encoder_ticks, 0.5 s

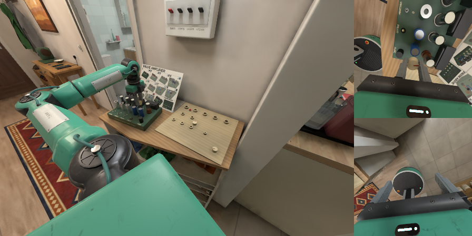R joints 84 38 -61 105 -88 115 -114, 551 -186 250, 0 0 -100, 0 -100 0, 110. L joints 92 111 -83 103 -88 99 -67, 306 703 171, 1 -1 -100, 86 51 0, 27. Torso joints 604. Base. Head 52 40. Camera 106 69 565, 47 60 -64, 79 -62 0
3004,2484,1352,3243,1046,3362,751,110,3096,3315,1106,3219,1044,3169,1281,27,604,0,0,2048,2639,2502

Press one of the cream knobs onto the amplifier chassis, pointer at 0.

3003,2484,1352,3243,1045,3361,750,110,3100,3382,1096,3036,1008,3166,925,0,605,0,0,2048,2639,2502
